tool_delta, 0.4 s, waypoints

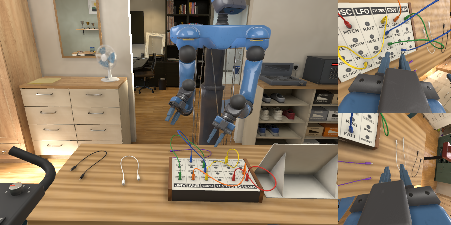R 9 446 1071, -46 72 -52, -73 -64 -25, 28. L 210 495 924, -52 81 -27, -81 -37 45, 28. Base. Camera 1469, 0 35 94, 100 -1 0

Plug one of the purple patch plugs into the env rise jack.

R500500500500500500500 L447540495480495426500 B499500500
